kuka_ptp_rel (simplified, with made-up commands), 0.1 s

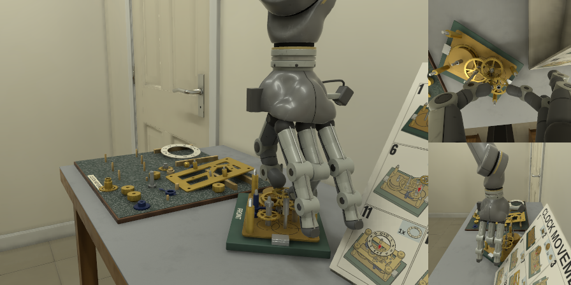R joints -37 60 -57 106 48 62 30, 590 -48 80, 0 -1 -100, -14 -99 0, 27, tips 0 -27 158, 30 105 172, 0 22 160, -30 103 172. Torso joints 878. Base. Camera 267 -438 267, 45 86 -22, 89 -46 1

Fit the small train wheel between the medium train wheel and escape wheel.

PTP_REL {A1 0.30, A2 0.49, A3 0.51, A4 -0.09, A5 0.71, A6 -0.51, A7 -0.16}
GRIP(12.0)
